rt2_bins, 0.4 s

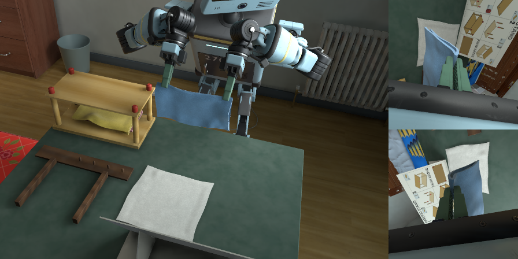R 667 -105 326, 64 0 -77, -77 0 -64, 5. L 669 94 328, 64 -4 -77, 77 -1 64, 4. Base. Camera 1606 205 981, -75 -16 -65, -27 96 7

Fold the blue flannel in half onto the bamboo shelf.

0 128 128 128 128 128 128 255 128 128 128 128 128 128 255 121 72 128
